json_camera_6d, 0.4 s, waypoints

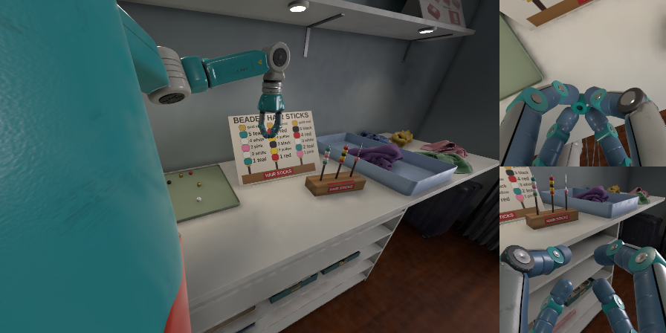R 223 223 135, 44 -42 80, 64 76 5, 30, tips 0 -22 123, 22 0 123, 0 21 123, -22 0 123. L 66 -110 561, 0 88 48, 75 -32 58, 12, tips 0 11 123, 14 0 124, 0 -14 124, -12 0 123. Base. Head 58 28. Camera 407, 0 -88 -47
{"right": {"position": [0.223, 0.223, 0.135], "rotation": [0.630, -0.491, -0.602, 0.643, 0.764, 0.050], "gripper": 0.030, "thumb": [0.000, -0.022, 0.123], "index": [0.022, 0.000, 0.123], "middle": [0.000, 0.021, 0.123], "ring": [-0.022, 0.000, 0.123]}, "left": {"position": [0.066, -0.110, 0.561], "rotation": [-0.663, -0.361, 0.656, 0.749, -0.316, 0.583], "gripper": 0.012, "thumb": [0.000, 0.011, 0.123], "index": [0.014, 0.000, 0.124], "middle": [0.000, -0.014, 0.124], "ring": [-0.012, 0.000, 0.123]}, "base": [0.000, 0.000, 0.000], "head": [1.014, 0.488]}

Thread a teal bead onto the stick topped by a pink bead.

{"right": {"position": [0.223, 0.223, 0.135], "rotation": [0.630, -0.491, -0.601, 0.643, 0.764, 0.050], "gripper": 0.029, "thumb": [0.000, -0.022, 0.123], "index": [0.021, 0.000, 0.123], "middle": [0.000, 0.021, 0.123], "ring": [-0.021, 0.000, 0.123]}, "left": {"position": [0.067, -0.111, 0.562], "rotation": [-0.662, -0.361, 0.656, 0.749, -0.316, 0.582], "gripper": 0.000, "thumb": [0.000, 0.006, 0.121], "index": [0.005, 0.000, 0.120], "middle": [0.001, -0.006, 0.120], "ring": [-0.007, 0.000, 0.120]}, "base": [0.053, -0.003, -0.057], "head": [1.013, 0.488]}
